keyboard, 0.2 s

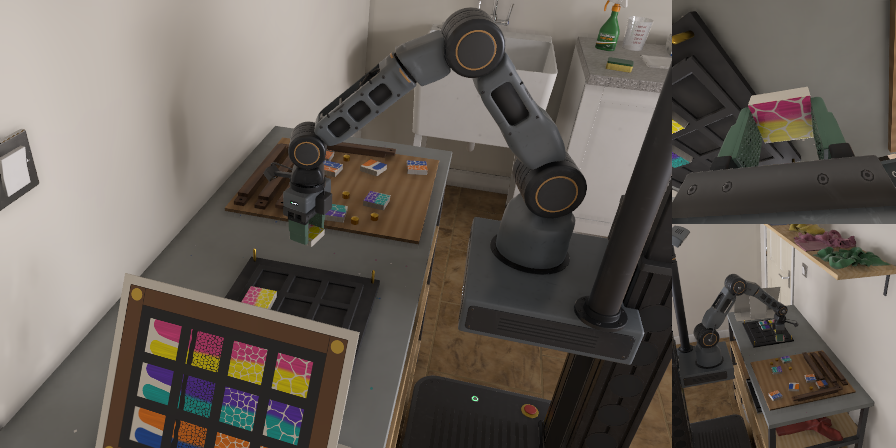R -33 661 1009, 0 100 1, 49 -1 87, 51. Base. Camera 737, 2 54 84, 100 -4 0

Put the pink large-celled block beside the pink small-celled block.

> a25 f5 s36 q8 x10
